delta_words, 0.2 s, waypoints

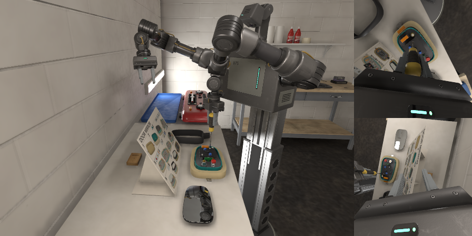R -139 186 995, 17 85 -50, -95 0 -32, 46. L 184 405 1012, -1 100 0, 58 0 -82, 29. Base. Camera 625, 0 35 94, 100 0 0

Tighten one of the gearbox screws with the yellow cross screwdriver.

R left 1 tipaway 0 L up 5 ccw 2 close 29 B500500500
